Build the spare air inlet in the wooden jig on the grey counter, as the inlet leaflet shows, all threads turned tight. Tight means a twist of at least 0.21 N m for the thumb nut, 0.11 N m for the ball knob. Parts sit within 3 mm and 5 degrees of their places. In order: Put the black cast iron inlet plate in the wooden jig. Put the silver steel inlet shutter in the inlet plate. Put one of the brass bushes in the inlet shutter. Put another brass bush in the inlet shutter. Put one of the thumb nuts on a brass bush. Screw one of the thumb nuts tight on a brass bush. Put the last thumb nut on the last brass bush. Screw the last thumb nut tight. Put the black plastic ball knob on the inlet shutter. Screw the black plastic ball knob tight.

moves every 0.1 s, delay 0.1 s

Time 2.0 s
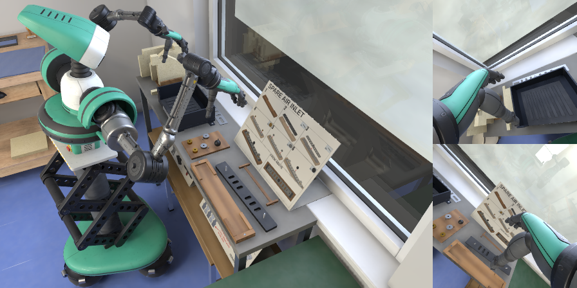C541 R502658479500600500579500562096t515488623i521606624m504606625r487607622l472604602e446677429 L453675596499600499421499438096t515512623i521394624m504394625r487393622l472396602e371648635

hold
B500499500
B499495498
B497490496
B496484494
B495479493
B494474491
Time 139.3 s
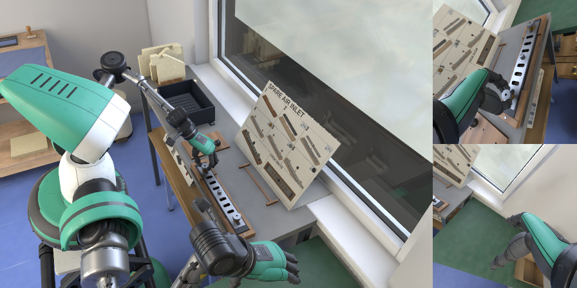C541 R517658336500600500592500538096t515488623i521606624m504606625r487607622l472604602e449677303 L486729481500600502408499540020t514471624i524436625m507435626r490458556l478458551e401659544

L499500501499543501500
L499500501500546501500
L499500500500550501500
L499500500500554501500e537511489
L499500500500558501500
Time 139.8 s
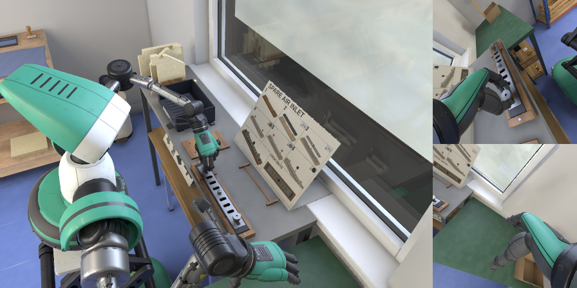C541 R517658336500600500592500538096t515488623i521606624m504606625r487607622l472604602e450677303 L486729482500600501470499595020t514471624i524437625m507436626r490457556l478458551e410669543

L500500500500560501500e547504478
L500500500500560501500
L500500500501560501500
L500500500501561501500e541500468
L500500500501561501500i500504499
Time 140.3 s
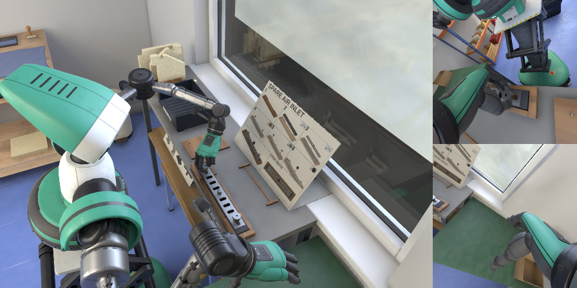C541 R517658336500600500592500538096t515488623i521606624m504606625r487607622l472604602e449677303 L486729482500600500566500575020t514472624i523438625m506437625r490457556l478458551e432672530

L500500500502558500500t500490498i500503499m499505498e529491470
L500499500502539500500t500496499i500501500m500502499
L499499500502516500500t499500500i499500500m500499500
L499500501501494500500t499501500i499499500m500498500
L499500501500480499500t499501500i500498500m500498500e492498509
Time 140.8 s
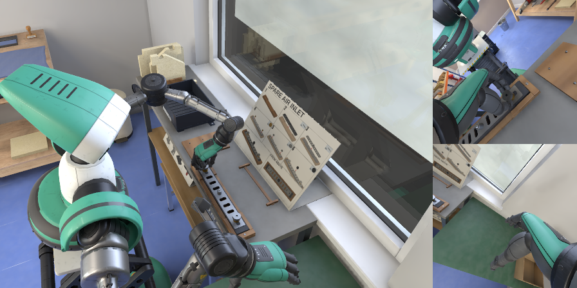C541 R517658335500600500592500538096t515488623i521606624m504606625r487607622l472604602e450677303 L486729482500600500598500519022t515473624i524437625m506436625r490457556l478458551e440670522

L500500501500464499500t499501500i500497500m500497500
L500500500500452499500t500503500i500496500m500496500e475499524
L499500501500445499500m500495500r500501501l500501501
L499499501499443499500t501501500i500497500r500501502l500500503e462497530
L499499501499443499500i500498500r500502506l500501504
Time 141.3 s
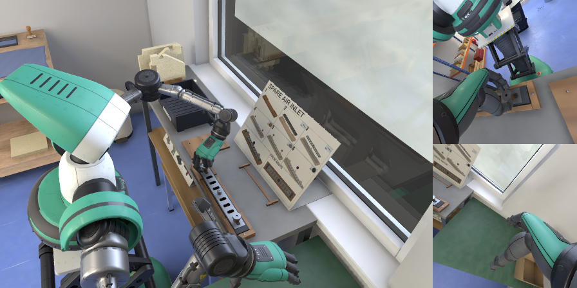C541 R517658336500600500592500538096t515488623i521606624m504606625r487607622l472604602e449677303 L486729482500600501561499579030t514477624i523432625m506431625r490457556l478459552e428669534

L500499501499443499500i500498500r500501504
L500499500499443499500r500502506l501503504e453494523
L500500500499444498500r500501505l501502503
L499499500500446498500l501501503
Re500501500 L499499500499449498500e467482507
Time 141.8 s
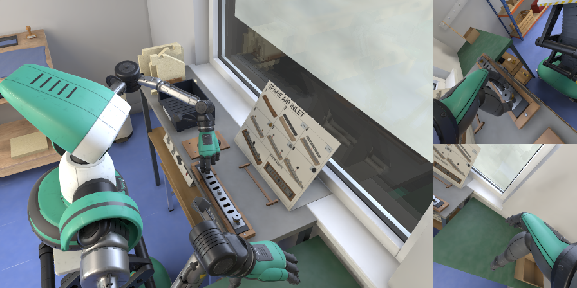C541 R517658336500600500592500538096t515488623i521606624m504606625r487607622l472604602e450677303 L486729482500600501470499595032t515476624i523430625m506429625r490460564l479461558e407666544

L500499499499452498500r500500501l500500502
L500499499499456499500l500500501
L499499499500459499500e491486499
L499499500500459499500e498499500
L500499500500457499500
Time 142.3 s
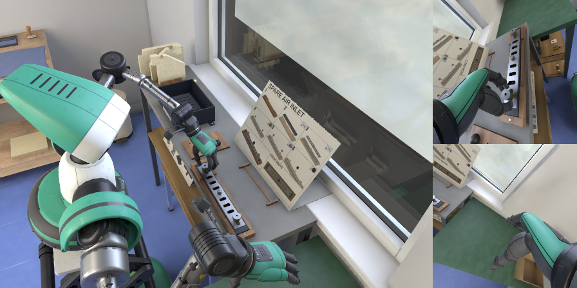C541 R517658336500600500592500538096t515488623i521606624m504606625r487607622l472604602e450677303 L485729482500600501412499547032t515476624i523430625m506429625r490460566l479461560e400659544

L501500500500453499500
L501499499500449499500
L501499499500445499500
L501499499501444499500e550488475
L501499499501444499500
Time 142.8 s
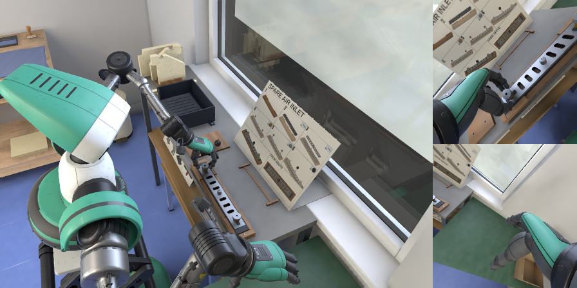C541 R517658336500600500592500538096t515488623i521606624m504606625r487607622l472604602e450677303 L485729482500600499404499473032t515476624i523430625m506429625r490460566l479461560e410657541

L501500499501444500500e551492466
L500500499500443500500t500496500i500503500m500505500
L500500499500443500500t500495500i500504500e540499466
L499500499500452501500t500495500m500505500e529493469
L499499500501472501500t500496500i500504500m500505500
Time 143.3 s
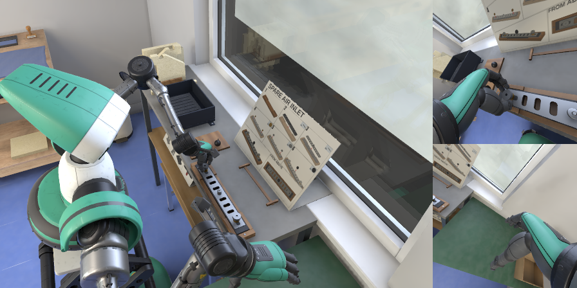C541 R517658336500600500592500538096t515488623i521606624m504606625r487607622l472604602e450677303 L486729481501600500467500405026t515474624i523432625m506433625r490460566l479461560e433655525

L499499500501489501500t500499500i500504500m500501500
Lt500501500i500501500
Lt501495499m500503499
L499500500500502501500t501490497i500503499m500505498r500500497l501500498
L500500500500514501500t501493499i500502500m500503499
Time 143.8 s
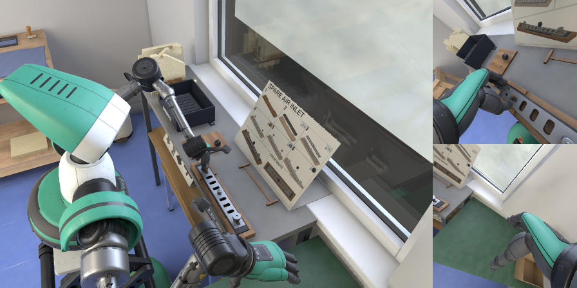C541 R517658336500600500592500538096t515488623i521606624m504606625r487607622l472604602e450677303 L486729482500600501492501400022t515472624i524434625m506436625r490460566l479461560e437653520

L500500500500530500500t501493498i500503499m500503498r500500497l501500497
L500499500500545500500t500493498m500504499r500500497l501500497e473492522
L499500500500554500500t501491498i499504499r500500497
L500499500500559501500t501490498i499505499m500505499r500500497l500500498
L500499500500560501500t501489497m500505498r500500497l500500498e448508536
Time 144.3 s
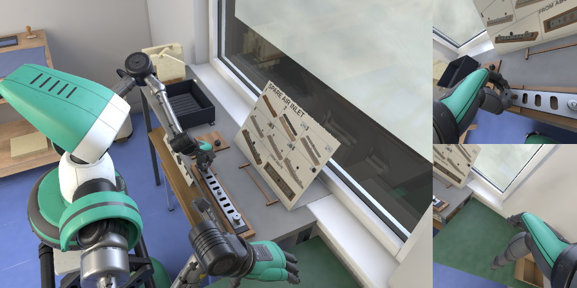C541 R517658336500600500592500538096t515488623i521606624m504606625r487607622l472604602e450677303 L485729482500600501433500425020t515470624i524434625m506436625r490460561l479461555e423652532

L499500500501560500500i499506498m500506497l500500498
L499500500500558500500r500499498l500499498e450514526
L499500500500554500500
L499500500500547501500m500506498r499499498l500499499
L499500499500543501500e483506507
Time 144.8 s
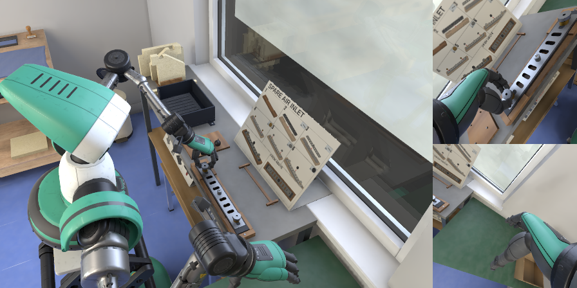C541 R517658336500600500592500538096t515488623i521606624m504606625r487607622l472604602e450677303 L486729482500600501400500506020t515470624i523434625m506436625r491459558l479460553e404657542

L499500499499541501500
L499500499499541501500t500490497r500498499l500499499e500520505
L499500499499541501500e506533505
L499500499500545501500e515539503
L499500500500550501500
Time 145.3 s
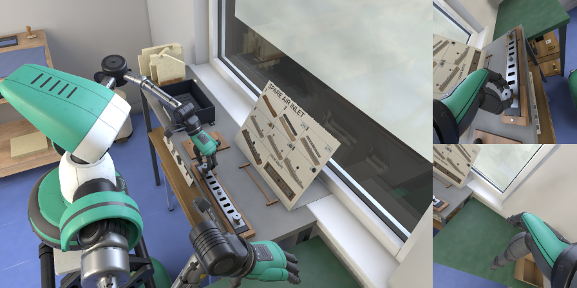C541 R517658336500600500592500538096t515488623i521606624m504606625r487607622l472604602e450677303 L486729482500600501428499570020t514470624i523434625m506436625r490458556l478459551e401665545

L499500500500556501500
L499500500500559501500
L499500499500560501500
L499500500500560501500e547502475
L499500500500561501500
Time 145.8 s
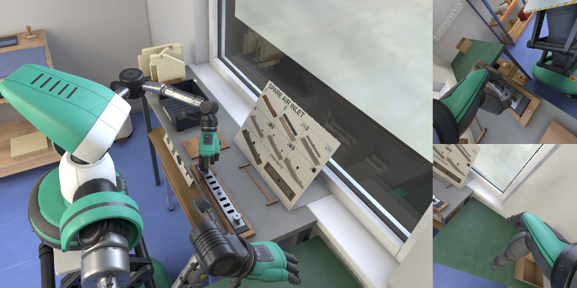C541 R517658336500600500592500538096t515488623i521606624m504606625r487607622l472604602e450677303 L486729482500600500524499597020t514471624i523435625m506436625r490457556l478459551e423676538

L499499500501561500500t503488497l500499500e543493468
L499500500502561500500
L499499500502560500500t502488497m500504498e532485468
L499499500502545501500t500494499i500502500m500502500e523485475
L499499501502522501500t499500500i500499500m500499500l500501500
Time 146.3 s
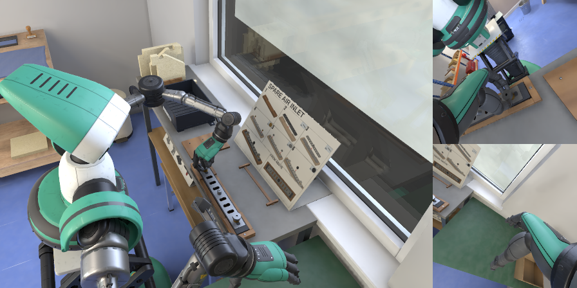C541 R517659336500600500592500538096t515488623i521606624m504606625r487607622l472604602e450677303 L486729481501600500596500529020t515471624i523435625m506437624r490457556l478458551e440671523

L499500501501499500500t499501500m500499500
L499500502500484500500t499501500i500498500m500498500
L499500501500469499500t499502500i500498500m500497500e486500515
L499500501500456499500t500502499i500497500m500496500
L499499501500447499500t500502499i500499500e469498528
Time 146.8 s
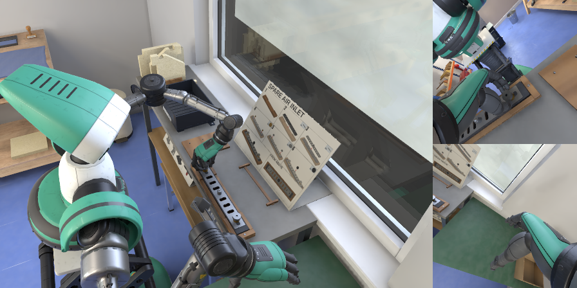C541 R517658336500600500592500538096t515488623i521606624m504606625r487607622l472604602e450677303 L486729481500600501589499546026t514475624i523433625m506434625r490457556l478459551e436671527

L499500501499444499500
L500499501499443499500t501501500m500498500r500501502l501501502e457496530
L499500501499443499500i500499500r500501504l501501503
L500499501499443499500t501501501r500503505
L500499500499443499500i500498501r500501506l501501505e454493520
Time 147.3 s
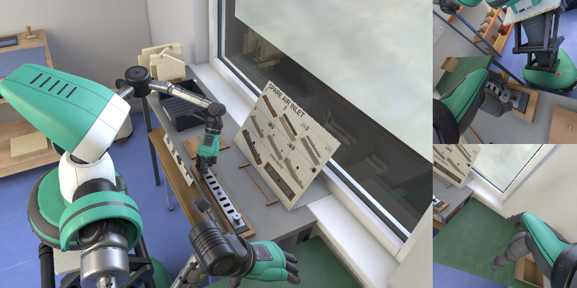C541 R517658336500600500592500538096t515488623i521606624m504606625r487607622l472604602e450677303 L486729482500600502514498599030t515476624i523432625m506431625r490458559l478460553e416670541

L500499499499445498500m500499500
L499498499499447498500i500499500r500499503l500501504e465482509
L499498499499451498500r500500502l500500502
L500498499499455498500r500500502l500500502
L500499499500458499500
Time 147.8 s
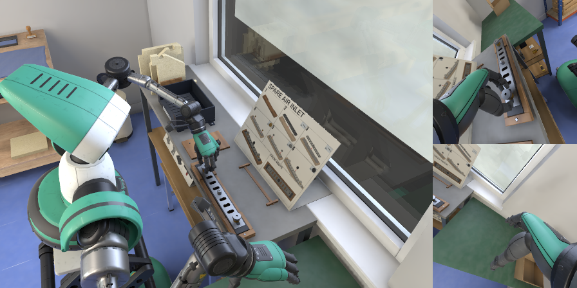C541 R517658336500600500592500538096t515488623i521606624m504606625r487607622l472604602e450677303 L485729482499600501437499577032t515477625i523430625m506430625r490459565l478461558e402664545

L500499499500459499500e497492499
L500499500500457499500
L500499500500455498500
L501499499500451498500
L501499499500447499500e540486482
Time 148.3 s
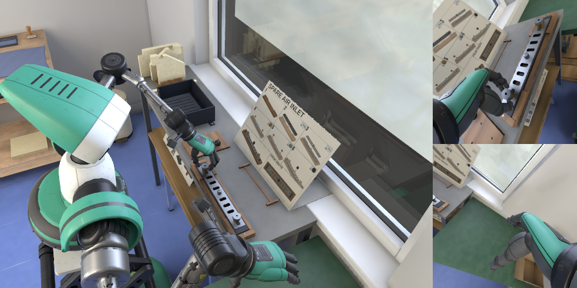C541 R517658336500600500592500538096t515488623i521606624m504606625r487607622l472604602e450677303 L485729482500600500400500507032t515477625i523430625m506430625r490459566l478461560e405659543

L501499499500444499500
L501499499501443499500
L500500499500443500500e551492468
L500500499500443500500t500496500i500502500m500502500
L500499500500444500500t500494500i500504500m500504500e541500467
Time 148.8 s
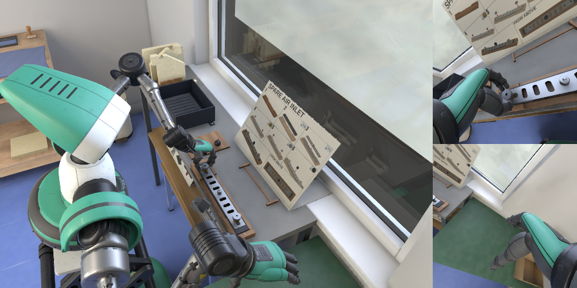C541 R517658336500600500592500538096t515488623i521606624m504606625r487607622l472604602e450677303 L486729482501600500430500429032t515477625i523430625m506430625r490459566l478461560e423655533

L499501499501448501500e534496467
L500499499501465501500t500495500i500504500m500504500e521492475
Lt501500499i500504500m500504500
L499499500500497501500i500504500m500504500
Lt501496499i500501500m500501499
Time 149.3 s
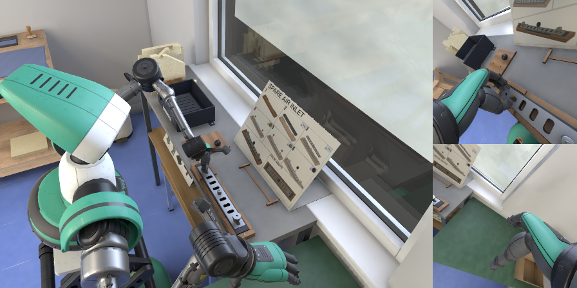C541 R517658335500600500592500538096t515488623i521606624m504606625r487607622l472604602e450677303 L486729481501600501492501400023t515472624i524435625m506434625r490459566l478461560e437653520

Lt501490498i500502499m500503498r500500498l501500498
L500500499500509501500t501485497i499504498m500504498r500500497
L500500500500525501500i499506498m500505498l501500497
L500499501500541500500t500488497m499506498r500500497l501500497e476493520
L499499501500552500500t500489497r500500497
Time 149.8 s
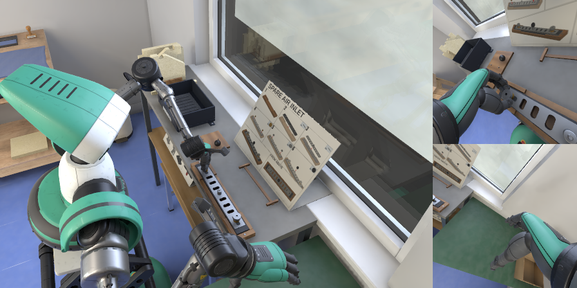C541 R517659335500600500592500538096t515488623i521606624m504606625r487607622l472604602e450677303 L486729481500600501478501403020t516470624i524435625m506434625r490459563l479461557e435653522

L499500501500558500500m500506498l500500498e456499533
L499500501500560500500r500500497l500500498
L499500501501560500500e447509532
L499500500501559500500r500499497l500499498
L499500500500555501500
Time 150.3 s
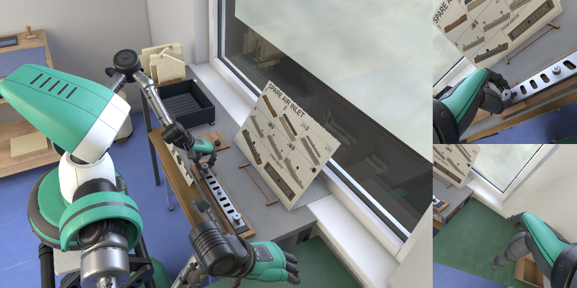C541 R517658336500600500592500538096t515488623i521606624m504606625r487607622l472604602e450677303 L485729482500600501404500472020t516470624i524435625m506435625r490459559l479461554e409654540

L499500500499549501500
L499500500499544501500t499489497r499499498l500499499e479506508
L499500500499542500500
L500500500500541500500e498519505
Re501499500 L500500500499540500500r500499499l500499499e503530506
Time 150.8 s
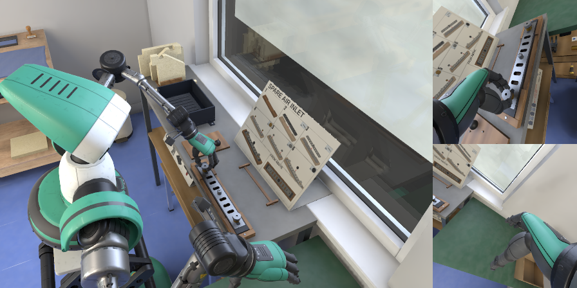C541 R517658336500600500592500538096t515488623i521606624m504606625r487607622l472604602e450677303 L485729482500600502410499544020t515470624i524435625m506434625r490458557l478459552e400658544

L500500500499543501500e511535504
L500500500500547501500e519532500
L500500500500552501500
L500500500500557501500
L500500500500560501500
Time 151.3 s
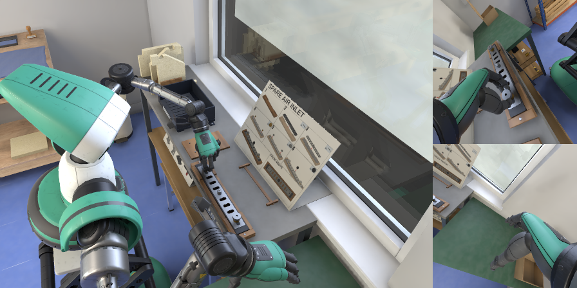C541 R517658336500600500592500538096t515488623i521606624m504606625r487607622l472604602e450677303 L486729482500600501466499594020t514470624i524436625m506434625r490457556l478458551e407672544

L499500499500560500500t502488497i499505499e547505477
L499500499500560500500
L499500499501561501500e546494468
L500500499502561501500
L500500500502561500500t501486496i500503499m500504499e536490467
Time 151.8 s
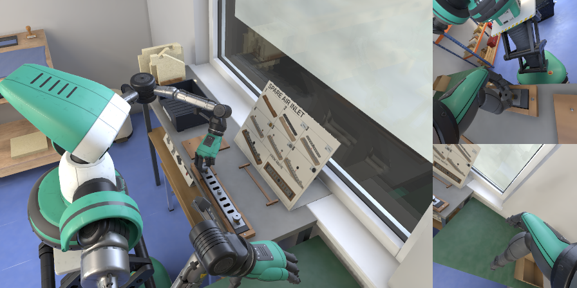C541 R517658336500600500592500538096t515488623i521606624m504606625r487607622l472604602e450677303 L486729482500600499571500571020t515471625i523437625m506436625r490457556l478458551e434674529

L499500500502553500500t500491497i500502499m500502499e528484471
L499500500502532500500t499498500i500501500m500501500
L499500500502509500500t499501500i499500500m500499500
L499500501501489500500t499501500i500499500m500498500
L499500501501475500500t499501500i500498500m500497500e489498511
